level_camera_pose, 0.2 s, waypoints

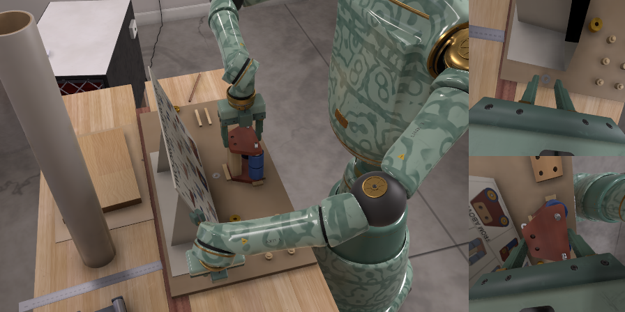R -6 829 915, 0 100 0, 97 0 25, 76. L -72 902 574, -8 93 35, 97 0 24, 32. Base. Camera 959, -2 70 72, 100 3 0
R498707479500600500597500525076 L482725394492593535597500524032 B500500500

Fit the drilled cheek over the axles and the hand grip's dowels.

R498708479501600500597499524085 L482725394492594534597500524032
